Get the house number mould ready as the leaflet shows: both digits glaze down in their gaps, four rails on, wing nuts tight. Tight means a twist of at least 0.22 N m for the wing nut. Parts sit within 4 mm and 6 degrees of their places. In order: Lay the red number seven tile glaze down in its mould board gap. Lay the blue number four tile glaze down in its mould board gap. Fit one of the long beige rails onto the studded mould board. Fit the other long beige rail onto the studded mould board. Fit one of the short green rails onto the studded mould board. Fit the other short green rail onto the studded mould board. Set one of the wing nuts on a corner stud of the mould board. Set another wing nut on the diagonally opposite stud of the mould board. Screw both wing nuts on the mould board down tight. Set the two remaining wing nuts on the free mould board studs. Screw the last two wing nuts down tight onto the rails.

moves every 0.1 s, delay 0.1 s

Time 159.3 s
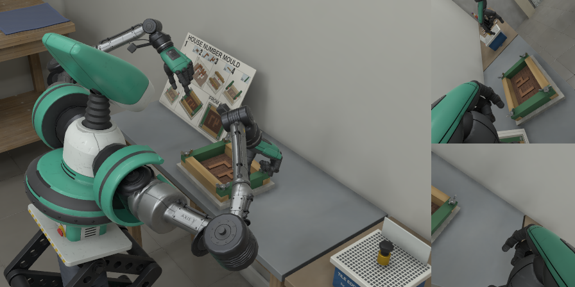C533 R527722548491599495588511546039t515510625i515584625m506544574r490540566l479539560e505699458 L468714655519598505439508579038t515490625i515416625m506457574r490460566l479460559e372703670

done
